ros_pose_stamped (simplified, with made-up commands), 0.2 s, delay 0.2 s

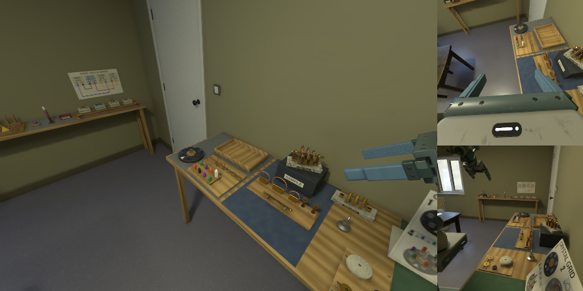R 364 146 531, 11 77 -63, 97 -21 -9, 109. Base. Camera -7 206 728, 67 53 -53, 62 -78 0
pose: {position: {x: 0.3637, y: 0.1457, z: 0.5306}, orientation: {x: -0.714, y: -0.552, z: -0.310, w: 0.300}}
gripper: {position: 0.1087}
base: {forward: 0.0000, left: 0.0000, turn_left: 0.000}

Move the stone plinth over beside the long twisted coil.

pose: {position: {x: 0.4658, y: 0.1635, z: 0.5213}, orientation: {x: -0.724, y: -0.488, z: -0.392, w: 0.292}}
gripper: {position: 0.1070}
base: {forward: 0.0001, left: 0.0000, turn_left: 0.001}
